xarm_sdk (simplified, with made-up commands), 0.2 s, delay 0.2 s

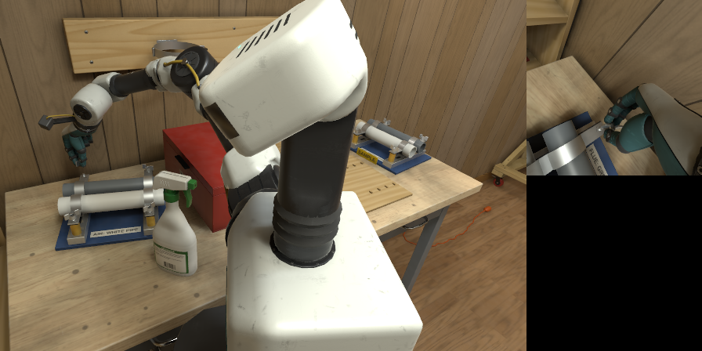R 496 -633 132, -1 1 -100, 72 -70 -1, 7, tips 14 34 124, 23 54 125, 7 57 126, -10 43 56, -22 42 51. Base. Camera 88 263 666, -11 -84 -53, -99 8 8
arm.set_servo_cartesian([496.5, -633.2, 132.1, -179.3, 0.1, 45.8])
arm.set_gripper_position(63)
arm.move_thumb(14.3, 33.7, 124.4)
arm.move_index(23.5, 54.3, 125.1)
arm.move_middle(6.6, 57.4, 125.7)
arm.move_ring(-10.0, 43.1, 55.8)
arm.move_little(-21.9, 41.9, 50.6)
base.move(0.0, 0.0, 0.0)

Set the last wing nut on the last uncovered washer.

arm.set_servo_cartesian([498.6, -637.9, 113.1, -179.9, -0.1, 47.1])
arm.set_gripper_position(0)
arm.move_thumb(16.3, 50.7, 118.4)
arm.move_index(22.2, 46.8, 121.7)
arm.move_middle(5.6, 47.9, 121.4)
arm.move_ring(-10.1, 43.3, 55.7)
arm.move_little(-21.4, 41.5, 51.0)
base.move(0.2, 0.1, 0.0)
